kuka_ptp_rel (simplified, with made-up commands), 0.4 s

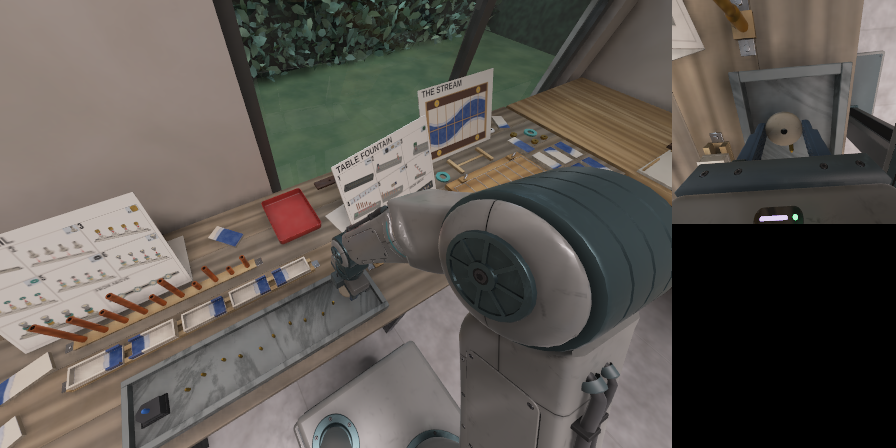R joints -74 30 10 123 -11 29 93, 112 413 64, 0 -1 -100, -1 -100 1, 50. Torso joints 516. Base. Head 60 54. Camera -40 214 717, 29 51 -81, 87 -50 0

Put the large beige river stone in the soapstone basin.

PTP_REL {A1 -0.79, A2 2.55, A3 -0.98, A4 0.10, A5 -0.72, A6 -2.67, A7 0.60}
GRIP(39.9)
